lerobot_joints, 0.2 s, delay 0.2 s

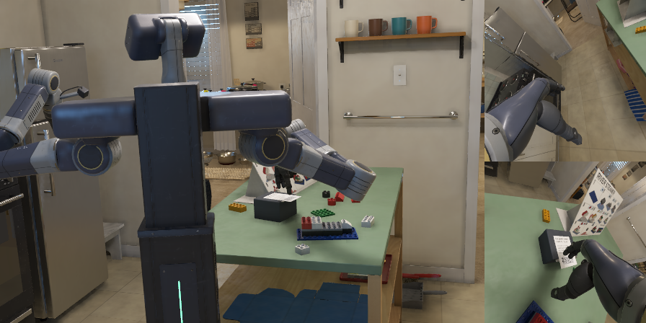R joints 65 65 -73 99 54 -74 13, 534 -300 935, 1 -8 -100, 98 20 0, 78, tips 15 0 125, 24 93 125, 6 94 125, -10 40 66, -21 39 59. L joints 84 89 -48 105 87 -96 19, 413 378 1136, 0 0 -100, -100 0 0, 96, tips 15 12 123, 21 -106 124, 4 -106 125, -13 -107 122, -28 -104 102. Torso joints 549. Base. Camera -1358 -135 1426, 98 -1 -20, -2 -100 -5
{"right_j1.pos": 64.9, "right_j2.pos": 65.2, "right_j3.pos": -73.0, "right_j4.pos": 98.9, "right_j5.pos": 53.9, "right_j6.pos": -74.3, "right_j7.pos": 12.9, "right_grip.pos": 81, "right_thumb_x.pos": 15.0, "right_thumb_y.pos": 0.4, "right_thumb_z.pos": 124.6, "right_index_x.pos": 23.7, "right_index_y.pos": 93.0, "right_index_z.pos": 125.4, "right_middle_x.pos": 6.0, "right_middle_y.pos": 93.6, "right_middle_z.pos": 125.0, "right_ring_x.pos": -9.7, "right_ring_y.pos": 40.3, "right_ring_z.pos": 65.8, "right_little_x.pos": -21.3, "right_little_y.pos": 38.8, "right_little_z.pos": 59.2, "left_j1.pos": 83.7, "left_j2.pos": 89.2, "left_j3.pos": -47.8, "left_j4.pos": 105.0, "left_j5.pos": 87.1, "left_j6.pos": -96.3, "left_j7.pos": 19.2, "left_grip.pos": 100, "left_thumb_x.pos": 15.1, "left_thumb_y.pos": 12.0, "left_thumb_z.pos": 123.1, "left_index_x.pos": 21.1, "left_index_y.pos": -105.7, "left_index_z.pos": 124.2, "left_middle_x.pos": 4.0, "left_middle_y.pos": -106.2, "left_middle_z.pos": 125.3, "left_ring_x.pos": -12.5, "left_ring_y.pos": -106.9, "left_ring_z.pos": 121.5, "left_little_x.pos": -28.1, "left_little_y.pos": -104.4, "left_little_z.pos": 102.2, "t1.pos": 549.1, "forward.pos": 0.0, "left.pos": 0.0, "turn_left.pos": 0.0}

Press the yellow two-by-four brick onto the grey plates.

{"right_j1.pos": 47.8, "right_j2.pos": 71.7, "right_j3.pos": -71.3, "right_j4.pos": 83.1, "right_j5.pos": 57.6, "right_j6.pos": -69.0, "right_j7.pos": 5.9, "right_grip.pos": 81, "right_thumb_x.pos": 15.0, "right_thumb_y.pos": 0.5, "right_thumb_z.pos": 124.6, "right_index_x.pos": 23.8, "right_index_y.pos": 92.9, "right_index_z.pos": 125.4, "right_middle_x.pos": 6.0, "right_middle_y.pos": 94.1, "right_middle_z.pos": 124.9, "right_ring_x.pos": -9.8, "right_ring_y.pos": 40.3, "right_ring_z.pos": 66.0, "right_little_x.pos": -20.8, "right_little_y.pos": 38.9, "right_little_z.pos": 58.8, "left_j1.pos": 83.7, "left_j2.pos": 89.3, "left_j3.pos": -47.7, "left_j4.pos": 104.9, "left_j5.pos": 87.2, "left_j6.pos": -96.4, "left_j7.pos": 19.2, "left_grip.pos": 100, "left_thumb_x.pos": 15.1, "left_thumb_y.pos": 12.0, "left_thumb_z.pos": 123.1, "left_index_x.pos": 21.1, "left_index_y.pos": -105.7, "left_index_z.pos": 124.2, "left_middle_x.pos": 4.0, "left_middle_y.pos": -106.2, "left_middle_z.pos": 125.3, "left_ring_x.pos": -12.5, "left_ring_y.pos": -106.9, "left_ring_z.pos": 121.5, "left_little_x.pos": -28.1, "left_little_y.pos": -104.4, "left_little_z.pos": 102.2, "t1.pos": 548.3, "forward.pos": 0.1, "left.pos": 0.0, "turn_left.pos": 0.0}
